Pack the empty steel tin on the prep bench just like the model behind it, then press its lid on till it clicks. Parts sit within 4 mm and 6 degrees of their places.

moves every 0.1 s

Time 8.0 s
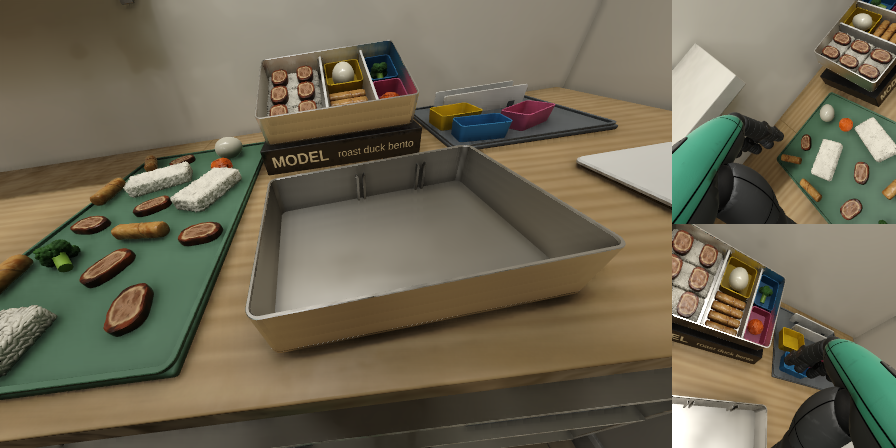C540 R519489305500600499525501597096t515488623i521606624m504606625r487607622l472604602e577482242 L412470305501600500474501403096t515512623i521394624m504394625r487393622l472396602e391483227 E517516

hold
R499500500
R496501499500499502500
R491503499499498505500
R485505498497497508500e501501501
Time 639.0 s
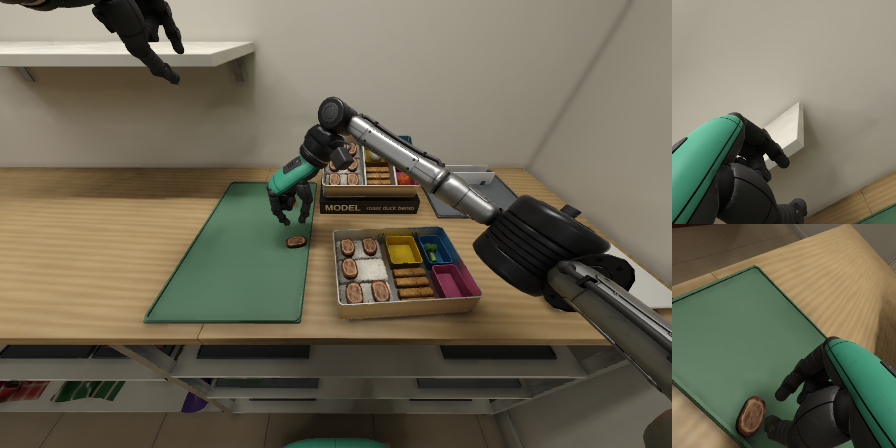C542 R476580339499600498403499478013t515527625i515566626m506544575r490540566l479539560e560551295 L444510342500582558503558419020t516478624i515428626m506457574r490460566l479461560e380518250 E500534

R498500500t500483500i500521500
Rt500484500i500515500
Ri500510500
hold
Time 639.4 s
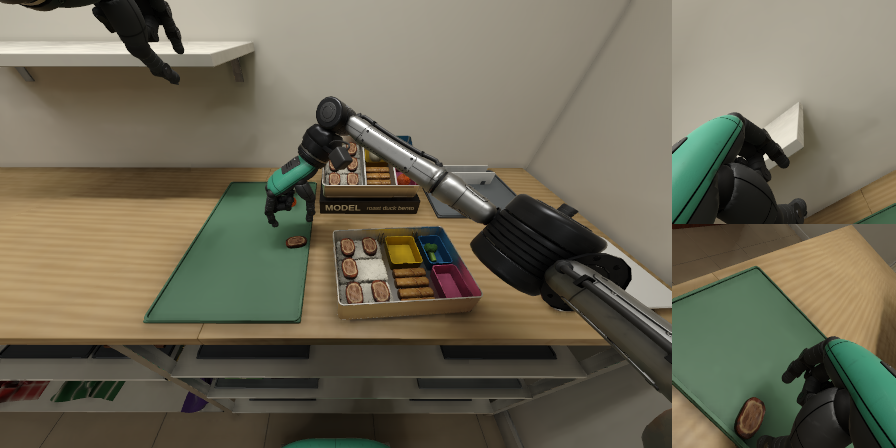C542 R476580339500600498403499477040t515510625i515584626m506544575r490540566l479539560e559551295 L444510342500582558503558419020t516478624i515428626m506457574r490460566l479461560e380518250 E500534

hold
hold
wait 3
R502506500501501501500
R504513500501501502500
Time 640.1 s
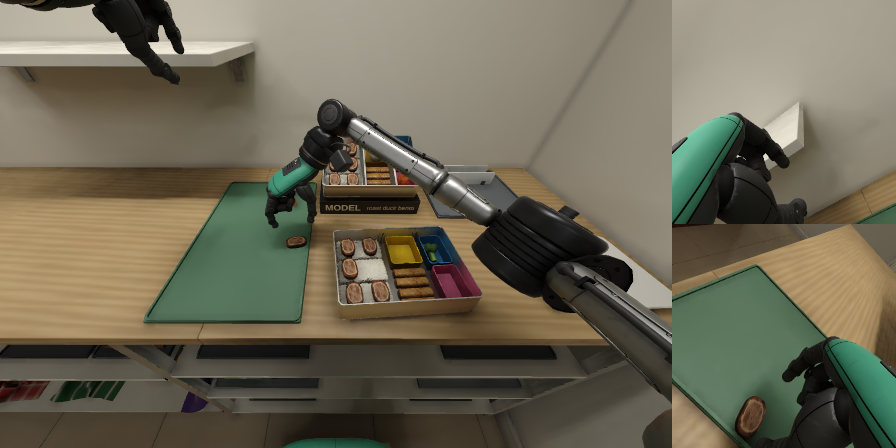C542 R477582339499600499403499478041t515509625i515585626m506544575r490540566l479539560e560551295 L444510342500582558503558419020t516478624i515428626m506457574r490460566l479461560e380518250 E500534

R503520500
R501522500
R500524500
R500523500
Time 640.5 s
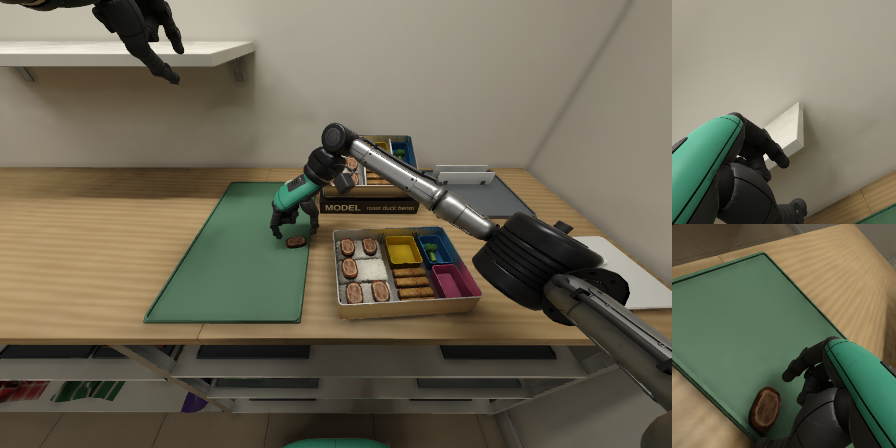C542 R477591340498600499403498478041t515509625i515585626m506544575r490540566l479539560e561556294 L444510342500582558503558419020t516478624i515428626m506457574r490460566l479461560e380518250 E500534

R500519499
R500513499
R500506500
hold
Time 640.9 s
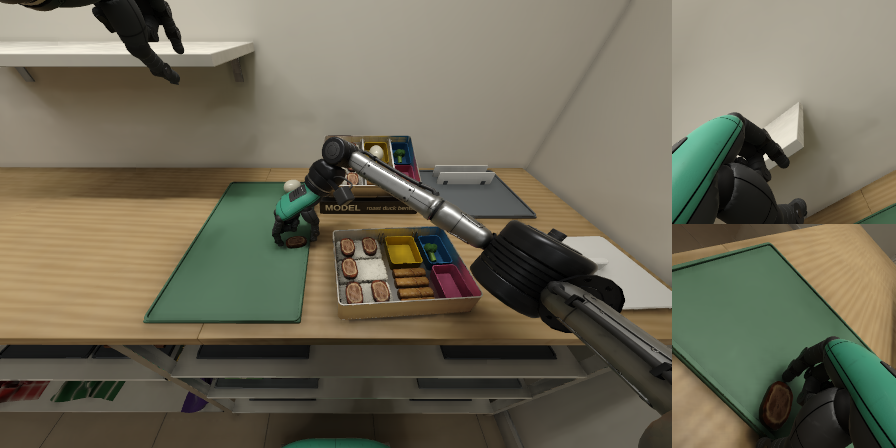C542 R477596340498600499403497478041t515509625i515585626m506544575r490540566l479539560e561559293 L444510342500581558503558419020t516478624i515428626m506457574r490460566l479461560e380518250 E500534

hold
hold
Rt500506500i499497500
hold
hold
Rt500499500i500496500
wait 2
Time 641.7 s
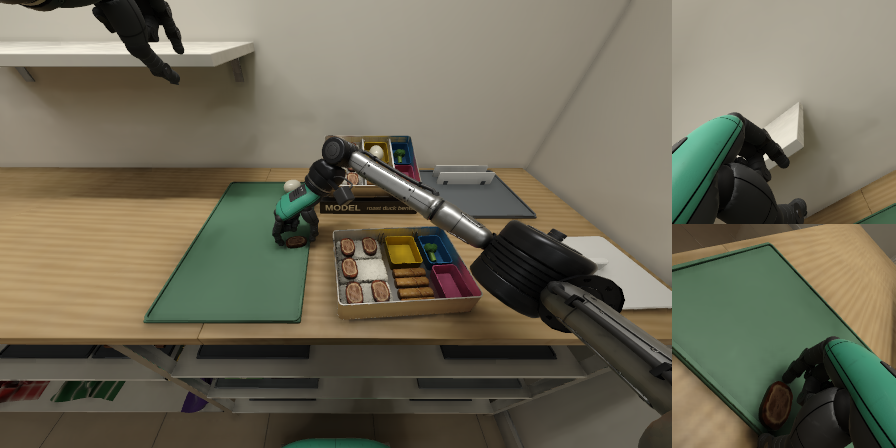C542 R477596339498600499403497478037t515512625i515583626m506544575r490540566l479539560e561559293 L444510342500582558503558419020t516478624i515428626m506457574r490460566l479461560e380518250 E500534

Ri500496500
Rt500499500
Ri500496500
Ri500496500
hold
Ri501495500
hold
Ri501495500
Ri500494500
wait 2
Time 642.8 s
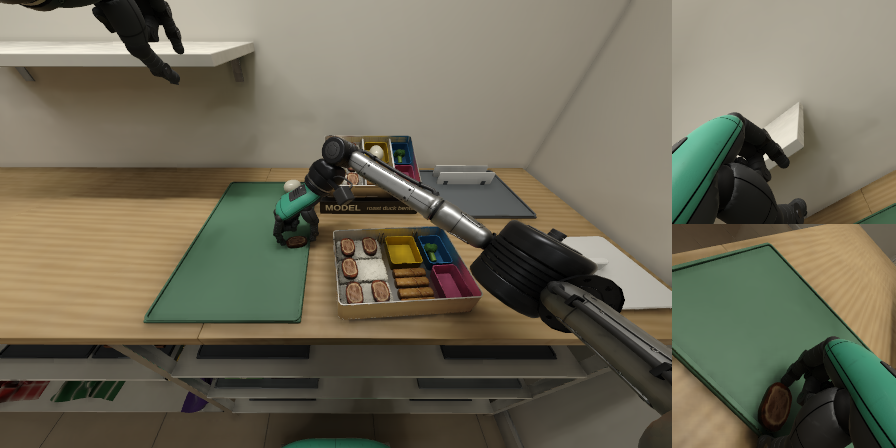C542 R477595339497600499403497478036t515511625i515579626m506544575r490540566l479539560e561559293 L444510342500582558503558419020t516478624i515428626m506457574r490460566l479461560e380518250 E500534

Rt500502500i500496499m500500499
R501501500m500500498r500500499l500500499
Rt500502500r500500498l500500498
Rm500499498
Ri501496500r500500498
Rm500500499
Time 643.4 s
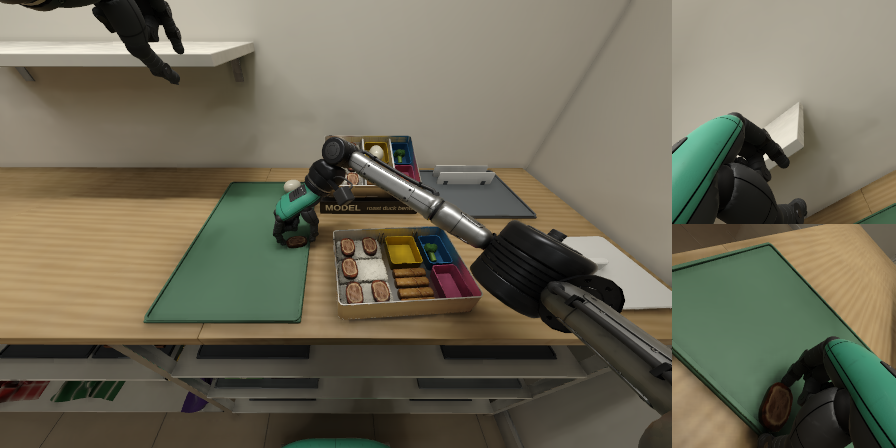C542 R477596339498600499403497478034t515512625i514579625m506543572r490540564l478539558e562559293 L444510342500582558503558419020t516478624i515428626m506457574r490460566l479461560e380518250 E500534

hold
hold
R500495500
R500488500
R500478500500500499500
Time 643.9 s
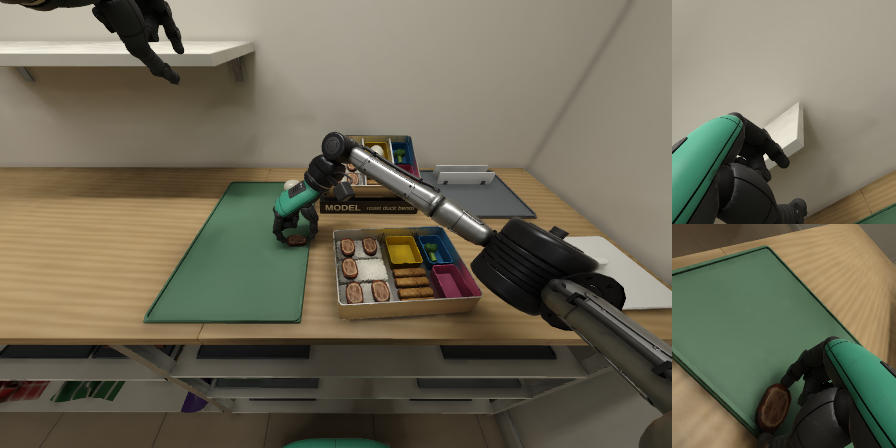C542 R477593340498600499403498478033t515513625i515577625m506544572r490540563l478539558e561558293 L444510342500582558503558419020t516478624i515428626m506457574r490460566l479461560e380518250 E500534

R500473500e500484505
R500476499t500502500i500497500
hold
R500497500t500503500i500497500m500500503r500500503l500500502
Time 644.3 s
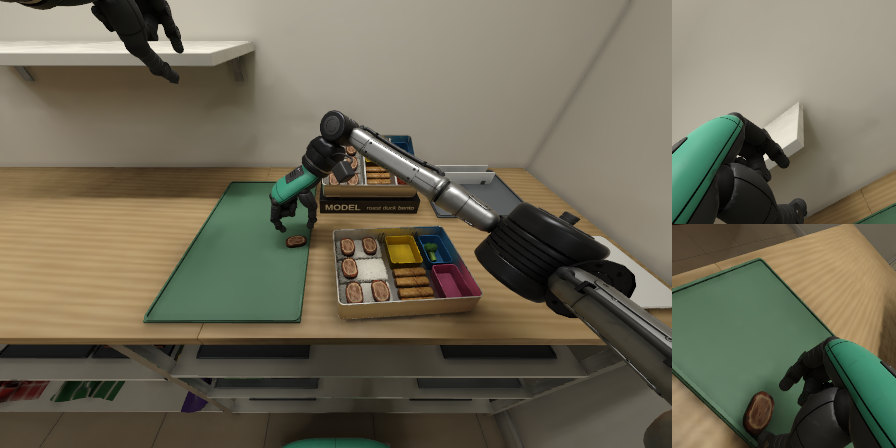C542 R477585339499600499403499478029t515514625i515573625m506544572r490540563l478539558e562553295 L444510342500582558503558419020t516478624i515428626m506457574r490460566l479461560e380518250 E500534

Rt500505500i500495500
Rt500505500
Rt500505500i500495500
Rt500505500i500495500
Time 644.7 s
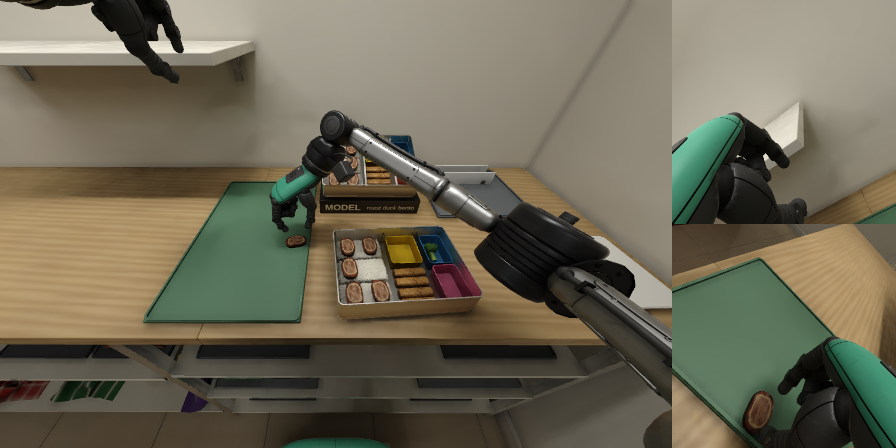C542 R477585339499600499403498478021t515520625i515568625m506544574r490540566l478539560e561553294 L444510342500582558503558419020t516478624i515428626m506457574r490460566l479461560e380518250 E500534

Rt500505500i500495500
Rt500505500i500495500
Rt500505500i500495500
R500499500t499506500i500495500
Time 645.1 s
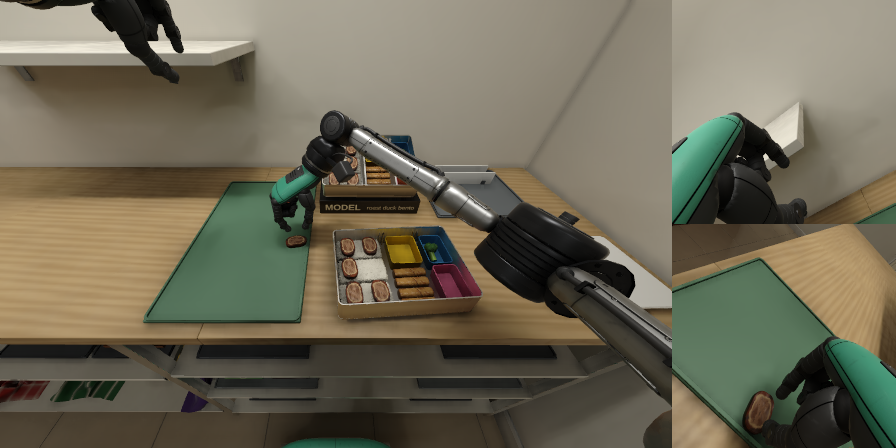C542 R477585339499600499403498478012t515525625i515562626m506544574r490540566l478539560e561553294 L444510342500582558503558419020t516478624i515428626m506457574r490460566l479461560e380518250 E500534

R500495500t499506500i500495500
R500491500t500506500i501495500
R500487499500500499500t500506500i500494500
R499487499t500499500i499507500
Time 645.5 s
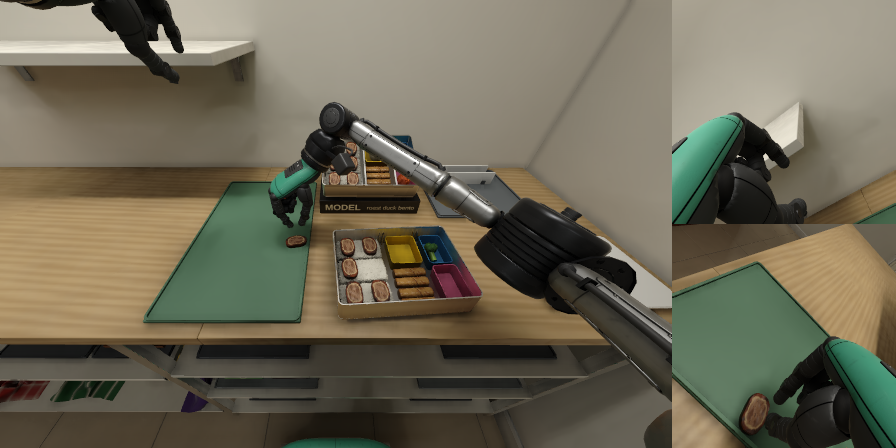C542 R477581339499600499403499478002t515533625i516556626m506544574r490540566l478539560e561552295 L444510342500582558503558419020t516478624i515428626m506457574r490460566l479461560e380518250 E500534

R497491500t500491500i499514500
R497497500t500485500i499519500
Rt500482500i500519500
Rt500484500i500516500
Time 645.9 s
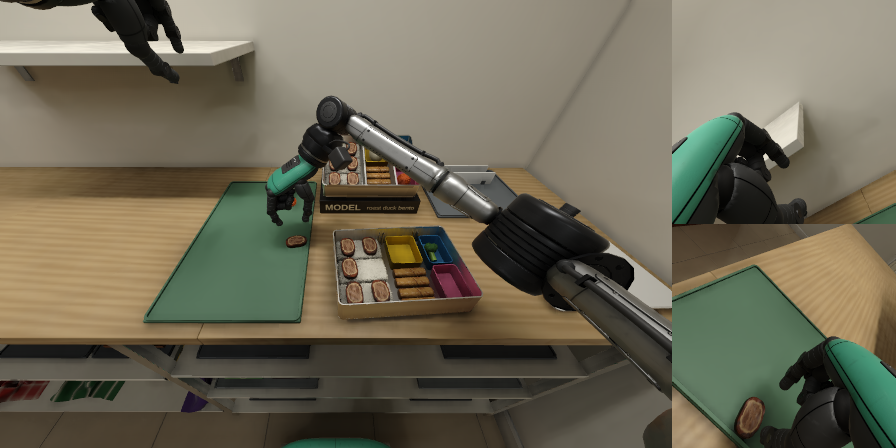C542 R476580339500600499403499478029t515516625i515578626m506544575r490540566l478539560e560551295 L444510342500582558503558419020t516478624i515428626m506457574r490460566l479461560e380518250 E500534

hold
hold
hold
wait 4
R500501500
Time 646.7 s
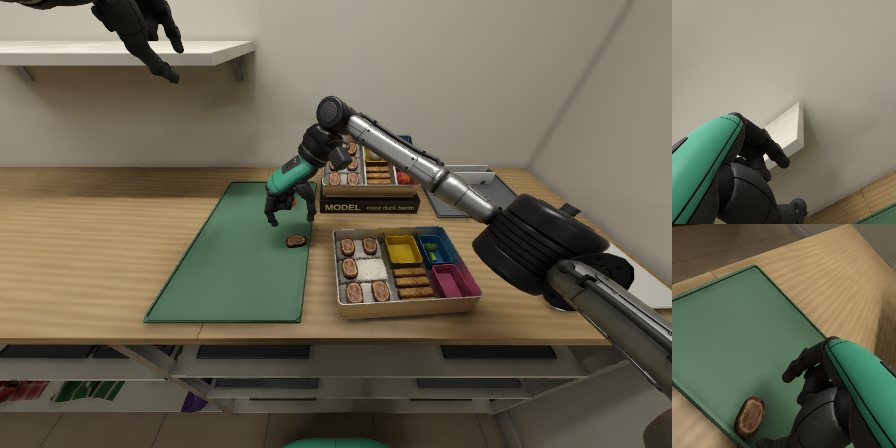C542 R476580339500600499403499478041t515508625i515585626m506544575r490540566l478539560e560551295 L444510342500582558503558419020t516478624i515428626m506457574r490460566l479461560e380518250 E500534

R501506500499500501500
R503512499499500502500
R503518500
R501522500
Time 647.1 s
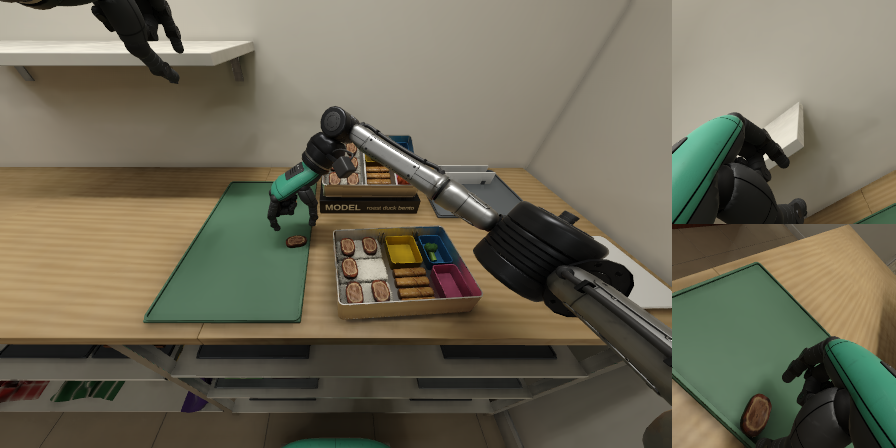C542 R477584339498600498403497478041t515508625i515585626m506544575r490540566l478539560e561554294 L444510342500582558503558419020t516478624i515428626m506457574r490460566l479461560e380518250 E500534

R500524499
R500524499
R500519500
R500513500
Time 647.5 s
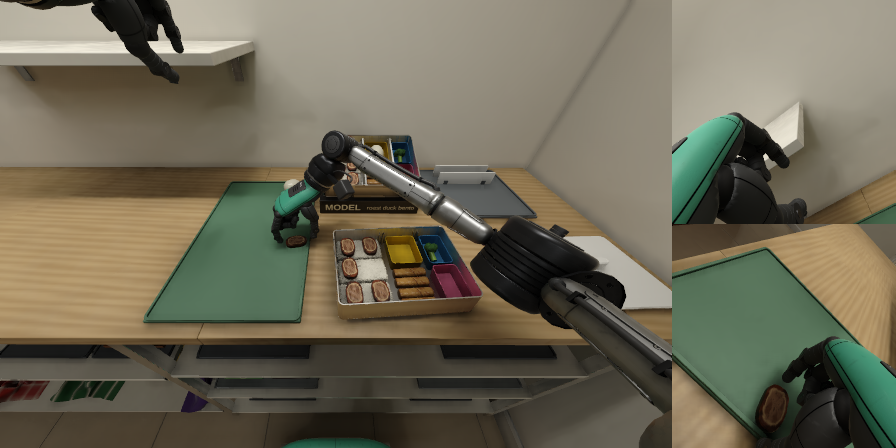C542 R477594339498600498403497478041t515508625i515585626m506544575r490540566l478539560e561558293 L444510342500582558503558419020t516478624i515428626m506457574r490460566l479461560e380518250 E500534

R500506500
hold
hold
Rt500503500i500497500
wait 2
Rt500503500i500497500
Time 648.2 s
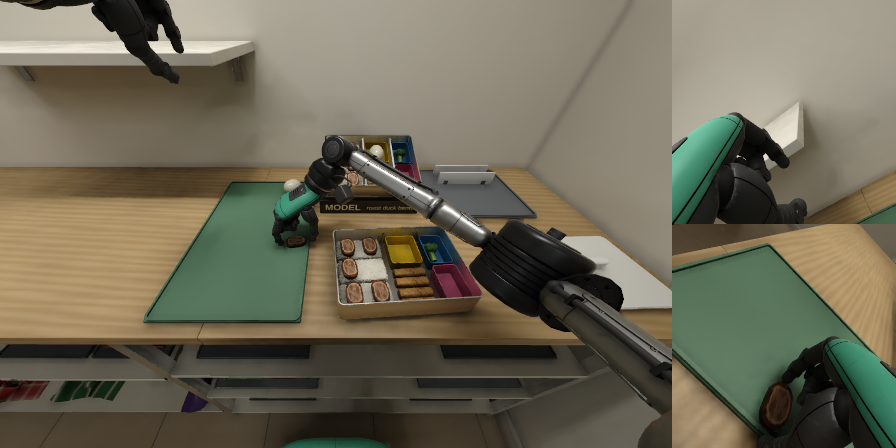C542 R477595339498600498403497478037t515512625i515583626m506544575r490540566l478539560e561559293 L444510342500582558503558419020t516478624i515428626m506457574r490460566l479461560e380518250 E500534

Ri500497500
Ri500497500
Rt500498500i500496500
hold
Ri500496500
Ri500495500
Rt500499500
Ri500494500
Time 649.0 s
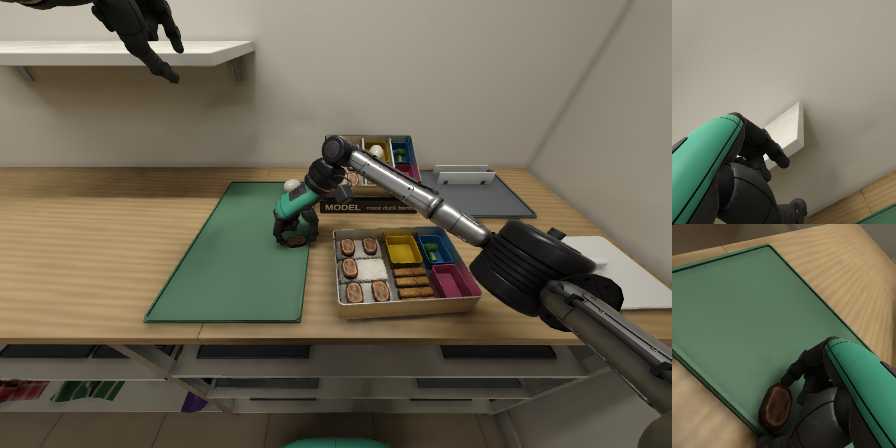C542 R477595339498600498403497478036t515510625i515579626m506544575r490540566l478539560e561559293 L444510342500582558503558419020t516478624i515428626m506457574r490460566l479461560e380518250 E500534

Ri500494499
Rt500501499i500496499m500500499r500500499l501500499
Rm500500498r500500498
Rt500501500l501500498
Ri501498500m500500498r500500498
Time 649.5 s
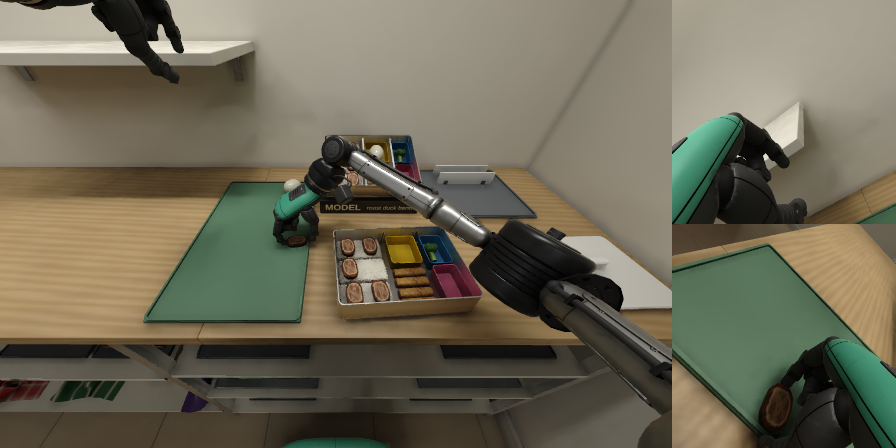C542 R477595339498600498403497478035t515511624i515577625m506544573r490540564l479539558e561559293 L444510342500582558503558419020t516478624i515428626m506457574r490460566l479461560e380518250 E500534

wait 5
Rm500500499
hold
hold
hold
R501494499
R500487499500500499500
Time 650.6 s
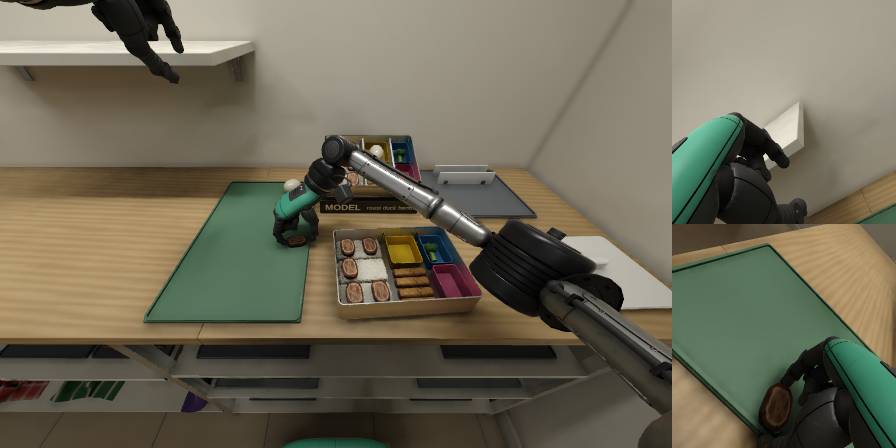C542 R477595339498600498403497478035t515511625i515577625m506544571r490540564l479539558e561559293 L444510342500582558503558419020t516478624i515428626m506457574r490460566l479461560e380518250 E500534

R500478500
R500474500500500499500t500501500i500497500e499484505
R499472500501500499500t500502500i500498500
R500474499i500498500
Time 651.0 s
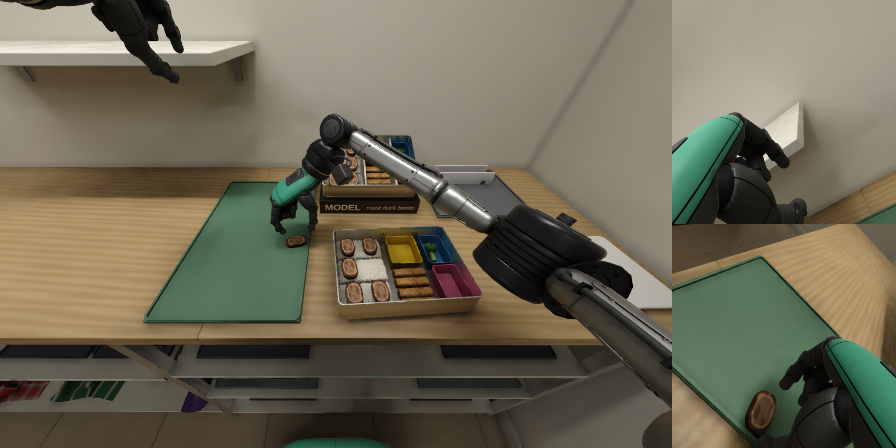C542 R477585339499600499402499478033t515511625i515574625m506544571r490540564l479539558e561553295 L444510342500582558503558419020t516478624i515428626m506457574r490460566l479461560e380518250 E500534

R502480498500505499500t500505500i500496500m500500503r500500502l500500502
R506486497500511499500t500505500i500495500
R512491494500517500500t500505500
R518493490500521500500t500505500i500495500
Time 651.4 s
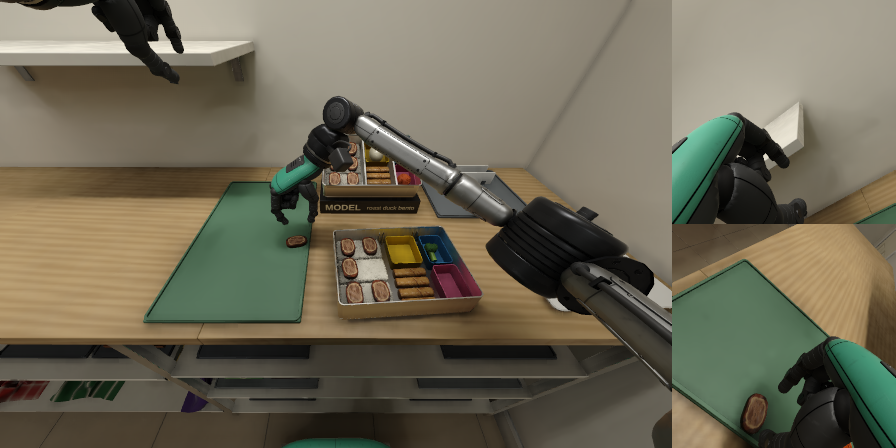C542 R479579338500600499400500491025t515516625i516570625m507544574r490540566l479539559e567552294 L444510342500582558503558419020t516478624i515428626m506457574r490460566l479461560e380518250 E500534

R523495488500524500500t500505500i500495500
R525497486500527500500t500505500
R526499485500528500500t500506500i500495500
R526500485500529500500t500506500i500495500
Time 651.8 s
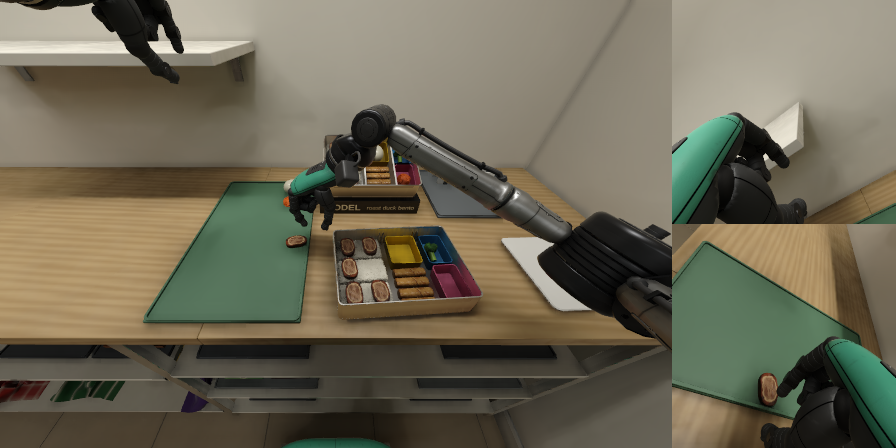C542 R489577333500600499404500528017t515522625i516565625m507544574r490540566l479539559e583554289 L444510342500582558503558419020t516478624i515428626m506457574r490460566l479461560e380518250 E500534

R526499486500529500500t500506500i500495500e534497484
R526500486499529500500t500506500i500495500e530496485
R526499486499528500500t500506500i501495500
R526500485500528500500t500506500i501495500
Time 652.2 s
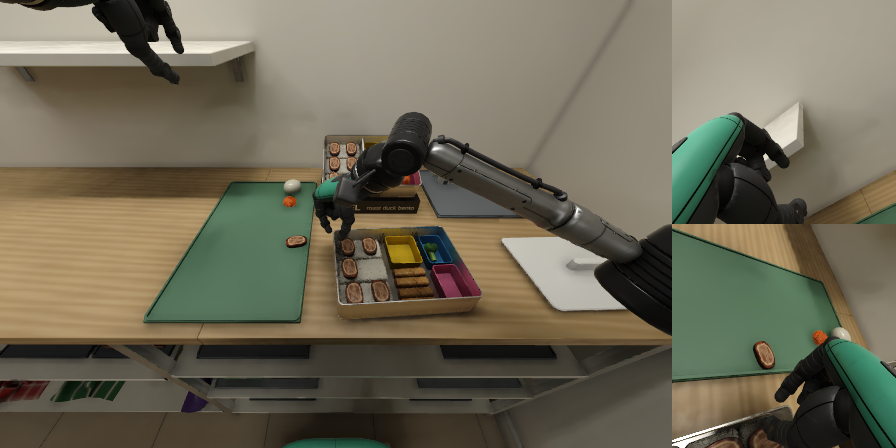C542 R500577327499600499423500564007t515529625i516558626m506544574r490540566l479539559e595553283 L444510342500582558503558418020t516478624i515428626m506457574r490460566l479461560e380518250 E500534

R526499486500529500500t500506500i501495500
R526499486500529500500t499506500i500495500
R526500486500528500500t499506500i500495500
R525502486500527500500t500506499
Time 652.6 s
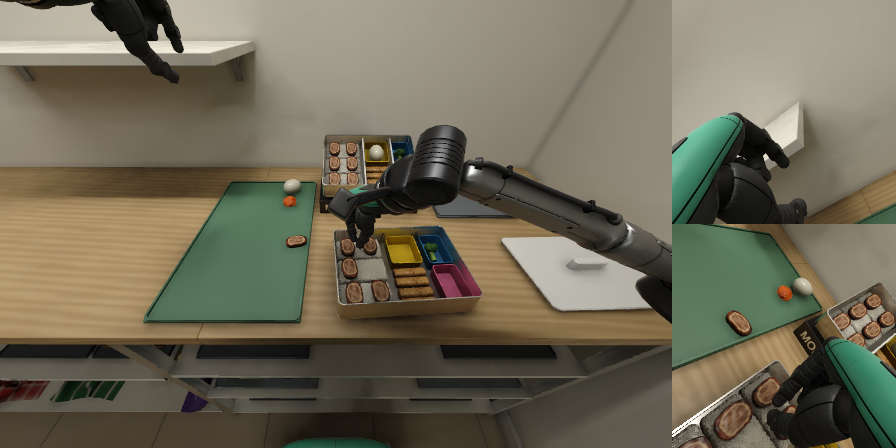C542 R511577321498600500455499589000t515536625i516553626m506544574r490540566l479539559e603552278 L444510342500582558503558419020t516478624i515428626m506457574r490460566l479461560e380518250 E500534

R522505488499525500500t500506499
R518506490499522499500t501503499i501497499
R512508493499516499500t500503499m500500499r500500499l500500499
R506508496499511499500t500503499i500498499m500500498r500500498l500500498
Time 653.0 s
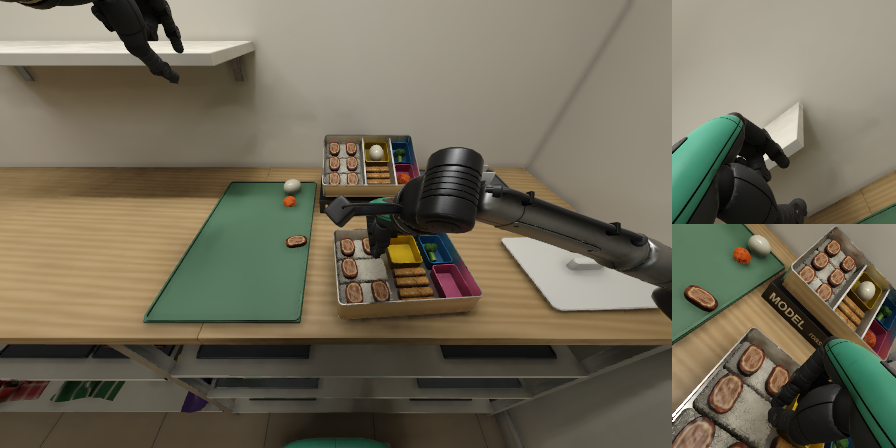C542 R519580317498600500484499599000t515538625i517549625m506544574r490540566l479539559e605553276 L444510342500582558503558419020t516478624i515428626m506457574r490460566l479461560e380518250 E500534

R503505499500506500500m500500499r500500499l500500499e499499501
hold
R500500500i500501500
hold
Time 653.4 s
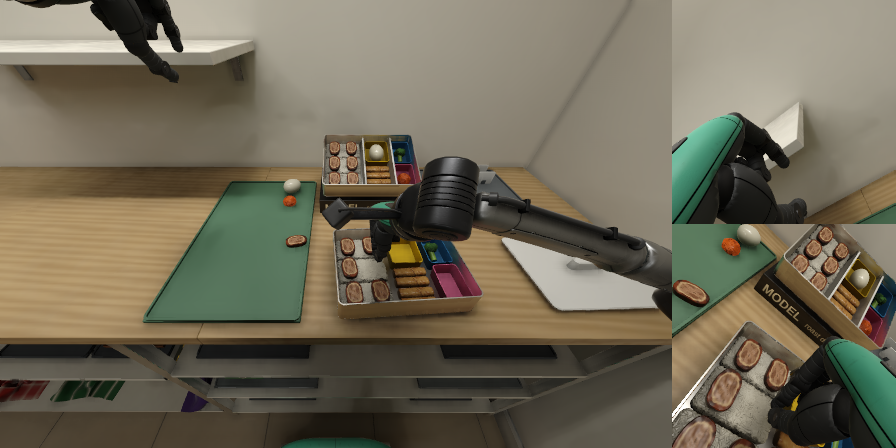C542 R519581317498600500489499599000t515538625i517549625m507544573r490540565l479539558e605553276 L444510342500582558503558419020t516478624i515428626m506457574r490460566l479461560e380518250 E500534

hold
Rm500500501
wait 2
R498495501499495500500t500503499
R494491503499490500500t500498500i499507502r500500501l500500501
R488490507500484500500t500485501i498520503
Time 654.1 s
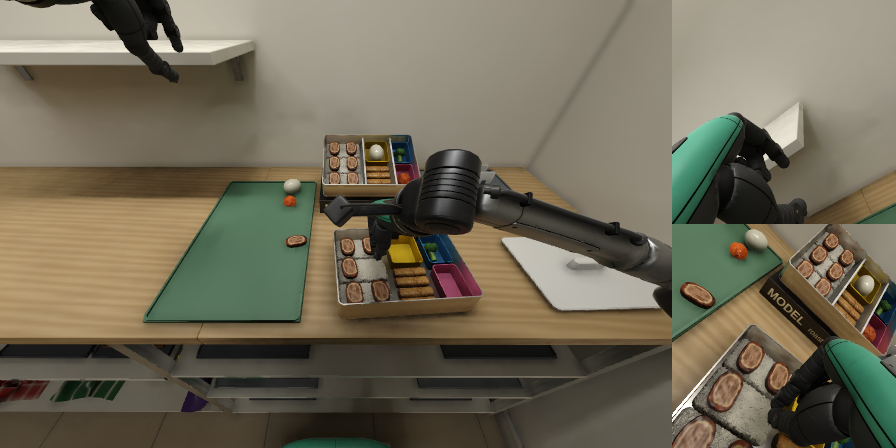C542 R518579317499600499483500598000t515537625i517550625m506544573r490540565l479539558e605552276 L444510342500582558503558419020t516478624i515428626m506457574r490460566l479461560e380518250 E500534

R482492509500480500500t500473500i498533501m500500501
R477495512500476500500t500473499i499530499r500500501
R475497513500474500500i499523498
R473498514500473501500i500509498
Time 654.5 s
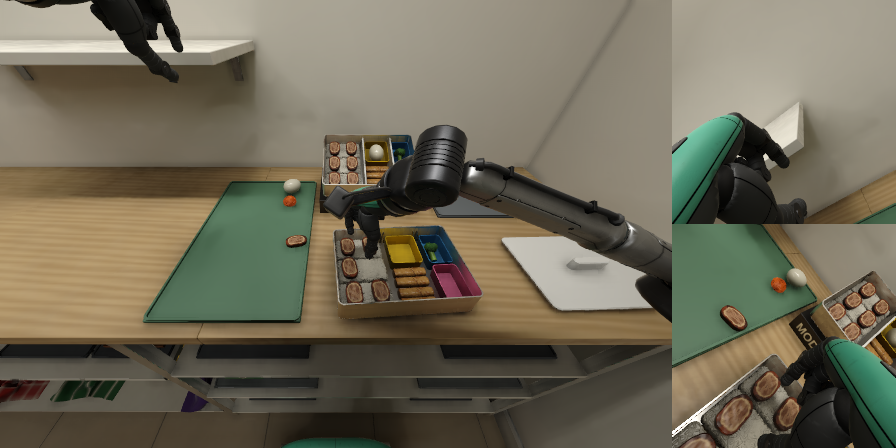C542 R509577322499600499452501588039t514510625i515583626m506544574r490540566l478539559e601552279 L444510342500582558503558419020t516478624i515428626m506457574r490460566l479461560e380518250 E500534

R473499514500473501500t501498500
R473499515500473501500e483499512
R473499514500472500500
R473499514500472500500
